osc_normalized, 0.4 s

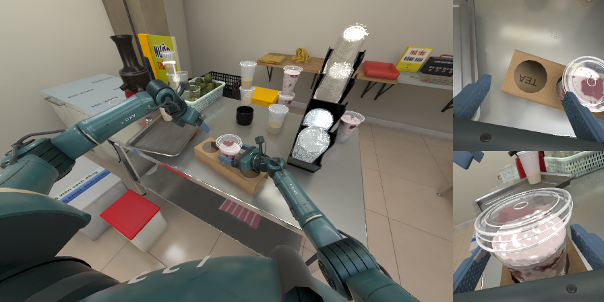R 597 166 113, 38 90 -21, 91 -40 -6, 106. L 592 307 219, 56 -15 -82, -28 -96 -1, 94. Base. Head 18 42. Camera 109 26 574, 71 23 -67, 31 -95 0

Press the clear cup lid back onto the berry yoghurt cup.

[-0.155, -0.369, 0.116, -0.039, 0.004, -0.020, -1.00, 0.191, -0.200, -0.102, 0.008, 0.024, -0.101, -0.56, 0.000, 0.000, 0.000, 0.000, 0.000]
